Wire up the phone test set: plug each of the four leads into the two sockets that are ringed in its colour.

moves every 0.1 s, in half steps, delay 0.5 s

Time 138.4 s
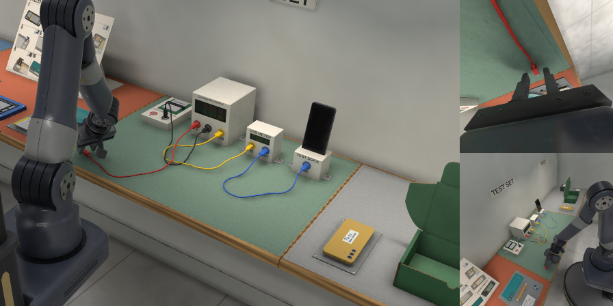C531 R414724624464581546421500439031e425600561

hold
hold
hold
hold
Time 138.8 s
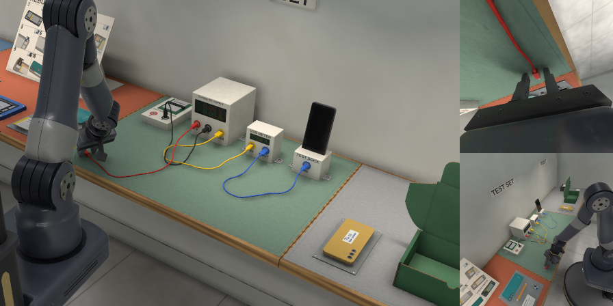C531 R414725624464581546421500439029e425600561

hold
hold
R501470501501498496500
R504444504499494492500
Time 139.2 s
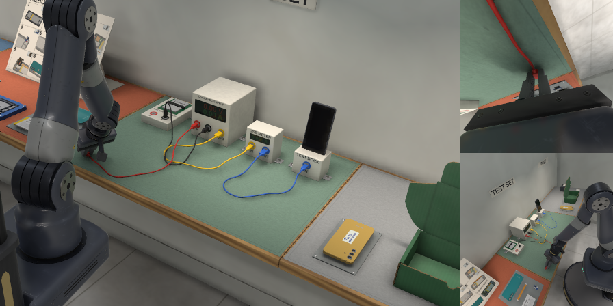C531 R414725624464581546421500439011e425600561

R509436508496488480500
R516442515494482473500
R525450523493480469500
R531462525493480469500
R533472529494480468500
R533478529494480468500
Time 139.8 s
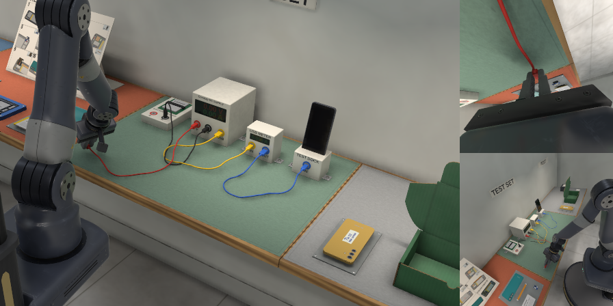C531 R415717624467583545423504436011e423597555

R533486529494480468500
R533490529494478468500
R530492529492478466500
R527492527494480468500
